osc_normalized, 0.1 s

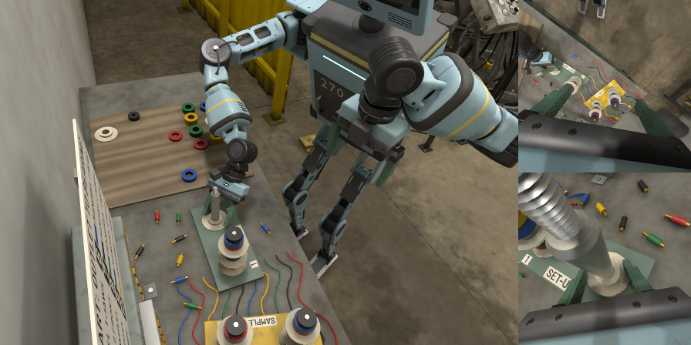R 610 -25 856, 62 20 -76, 29 -96 -1, 62. L 506 268 1259, 0 0 -100, 0 100 0, 110. Base. Camera 1015 463 1755, -51 -44 -74, -72 69 9

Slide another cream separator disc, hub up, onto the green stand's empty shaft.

[-0.030, -0.041, 0.012, 0.000, 0.000, 0.000, -0.13, 0.000, 0.000, 0.000, 0.000, 0.000, 0.000, -1.00, 0.000, 0.000, 0.000]
